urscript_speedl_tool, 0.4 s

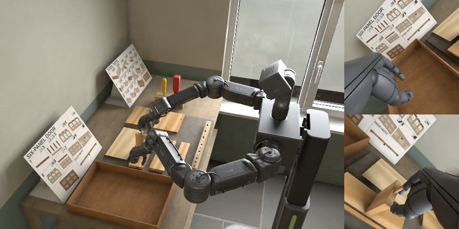R -128 1152 1440, 0 100 0, -96 0 28, 13, tips 12 22 105, 13 58 105, 5 37 62, -8 34 55, -18 33 50. L -135 1093 1141, 0 100 -1, 96 -1 -28, 14, tips 13 -21 104, 13 -58 106, 5 -36 63, -9 -34 56, -18 -33 50. Base. Camera 2134, 1 58 81, 100 -2 0

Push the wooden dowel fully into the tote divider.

speedl(in_tool([0.000, -0.001, 0.021, 0.00, 0.00, 0.00]), a=5) # right
rq_move(213) # right
set_thumb([0.000, 0.000, 0.000]) # right
set_index([-0.001, -0.002, -0.001]) # right
set_middle([0.000, 0.000, 0.000]) # right
set_ring([0.000, 0.000, 0.000]) # right
set_little([0.000, 0.000, 0.000]) # right
speedl(in_tool([0.000, 0.001, -0.001, 0.00, 0.00, 0.00]), a=5) # left
rq_move(212) # left
set_thumb([0.000, 0.000, 0.000]) # left
set_index([0.000, 0.000, 0.000]) # left
set_middle([0.000, 0.000, 0.000]) # left
set_ring([0.000, 0.000, 0.000]) # left
set_little([0.000, 0.000, 0.000]) # left
set_base([0.000, 0.000, 0.000])
